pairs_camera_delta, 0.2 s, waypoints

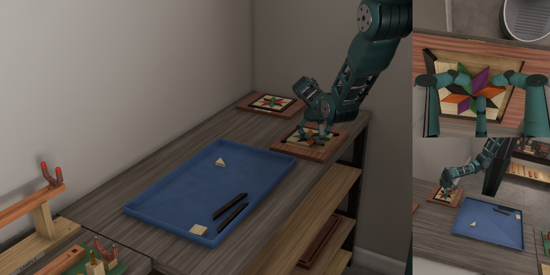R 414 12 1703, 8 88 46, -84 31 -45, 43, tips 0 -30 136, 26 15 136, -25 15 136. Base. Camera 791, -5 -90 -43

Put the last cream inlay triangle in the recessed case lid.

position x=-7 y=-8 z=-2 rotation rx=+0.5 ry=-0.4 rz=-0.3 grip=-1 thumb thumb_x=+0 thumb_y=+0 thumb_z=+0 index index_x=+0 index_y=+0 index_z=+0 middle middle_x=+0 middle_y=+0 middle_z=+0 | base forward=+0 left=+0 turn_left=+0.0
